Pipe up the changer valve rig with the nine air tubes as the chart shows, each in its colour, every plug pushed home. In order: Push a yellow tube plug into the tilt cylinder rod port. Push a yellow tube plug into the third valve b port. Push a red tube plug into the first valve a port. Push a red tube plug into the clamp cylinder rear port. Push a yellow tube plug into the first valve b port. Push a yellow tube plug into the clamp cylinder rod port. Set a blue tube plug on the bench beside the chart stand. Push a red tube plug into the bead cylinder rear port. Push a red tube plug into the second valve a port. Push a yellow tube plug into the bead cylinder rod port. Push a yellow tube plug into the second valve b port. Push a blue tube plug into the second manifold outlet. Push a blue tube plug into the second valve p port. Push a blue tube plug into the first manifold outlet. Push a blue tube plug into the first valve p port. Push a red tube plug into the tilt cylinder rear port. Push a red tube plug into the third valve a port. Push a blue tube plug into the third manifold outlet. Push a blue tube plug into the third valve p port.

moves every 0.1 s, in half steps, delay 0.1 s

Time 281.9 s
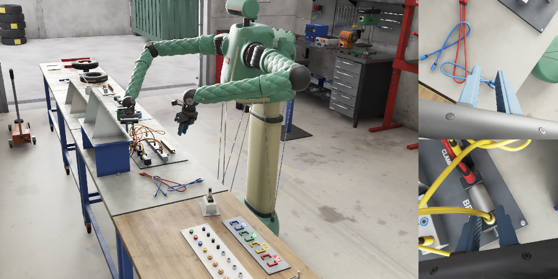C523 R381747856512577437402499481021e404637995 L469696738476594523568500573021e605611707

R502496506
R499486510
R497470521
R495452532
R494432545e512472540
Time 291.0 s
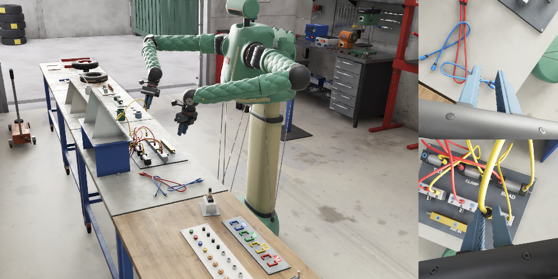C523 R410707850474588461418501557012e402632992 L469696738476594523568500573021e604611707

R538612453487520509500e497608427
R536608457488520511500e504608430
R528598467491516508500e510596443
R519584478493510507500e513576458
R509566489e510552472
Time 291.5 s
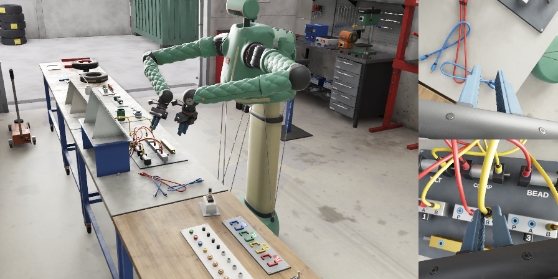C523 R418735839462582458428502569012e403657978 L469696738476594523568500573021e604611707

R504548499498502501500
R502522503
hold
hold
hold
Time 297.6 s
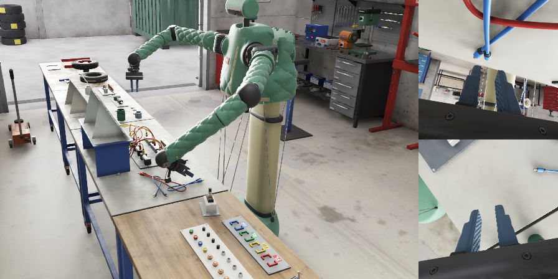C523 R380696924502594467400500492021e439615999 L482749729556565552432500573021e551634710

R506496498 L504498499499500498500
hold
L503498501500500500500
hold
L509500506500500500497
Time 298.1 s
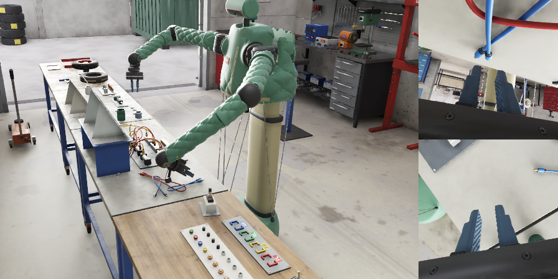C523 R380696923502594467400500492021e439615999 L482749729556565552432500573021e551634710

L522508522
L537516538
L550522549e513508498
L551524550501500502500e509508499
L543524543e507514500
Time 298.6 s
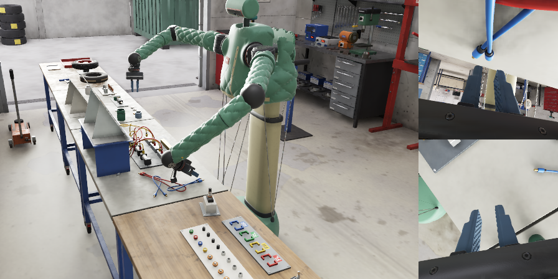C523 R380696923502594467400500492021e439615999 L490753737556564552432500573018e555634709

L530524530e499522503
L518526517e489522505
L508522504e476518507
L498514497e476516507
L493506493e476514507
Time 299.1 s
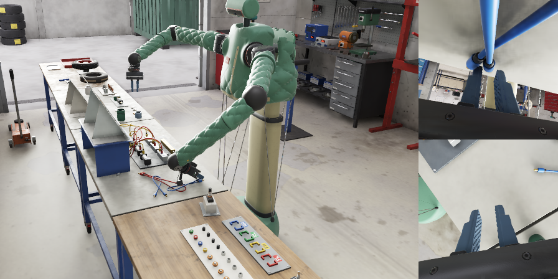C523 R380696923502594467400500492021e439615999 L495759742556564552432500573018e558637709

L489502488
R503496501 L487500485
L487498485
L489498488
hold
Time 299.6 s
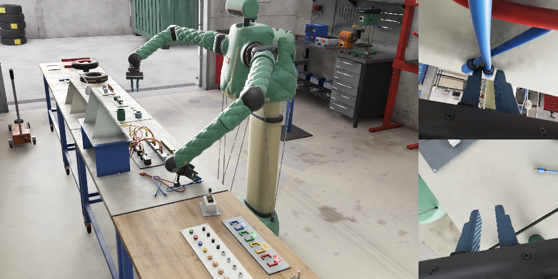C523 R380696923502594467400500492021e439615999 L492760738556564552432500573018e555638710

L501498497
L503496501500500500482
hold
hold
hold
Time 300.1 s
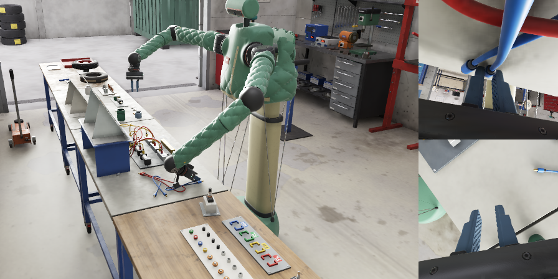C523 R380696923502594467400500492021e439615999 L491760738556564552432500573012e555638710

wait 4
L500498500
hold
hold
hold
L502498499500500500510
L502498499500500500506
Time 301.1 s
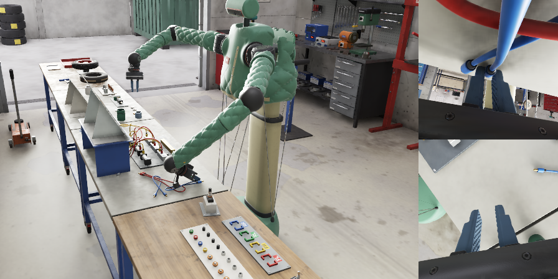C523 R380696923502594467400500492021e439615999 L491760738556564552432500573012e554638710

hold
hold
hold
L499498498
L494498494
L493498493
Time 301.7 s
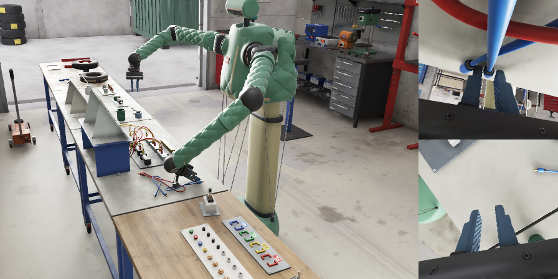C523 R380696923502594467400500492021e439615999 L490760737556564552432500573018e554639710

L494498494
hold
hold
L503498501500502500482
hold
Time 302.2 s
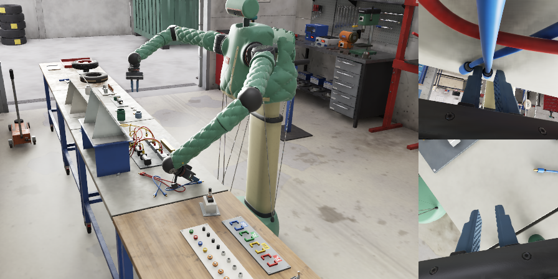C523 R380696923503594467400500492021e439615999 L489760737556564552432500573018e553639710

hold
hold
hold
hold
L498474497498498504500
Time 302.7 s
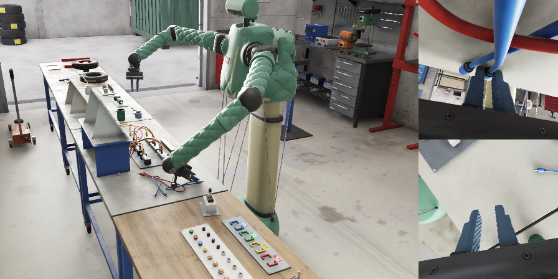C523 R380696923502594467400500492021e439615999 L489760737557564552433500574012e552639710

L493448493494498506500e506470494
L485420488491500511500e515452490
L477406487487502513500e518448490
L468392478483504518500e525442490
L461384474481506522500e526442492
